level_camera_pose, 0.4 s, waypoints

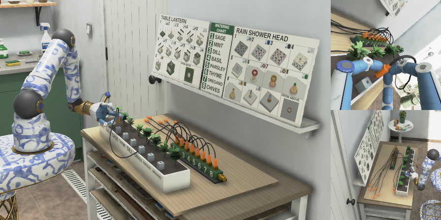R -202 615 1774, 86 9 -51, -47 -27 -84, 7, tips 0 -15 134, 7 9 131, -5 7 131. Base. Camera 1623, 0 31 95, 100 0 0
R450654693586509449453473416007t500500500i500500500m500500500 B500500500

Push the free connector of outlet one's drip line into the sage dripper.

R449658694586508449453474416000t500515490i488489490m511490490
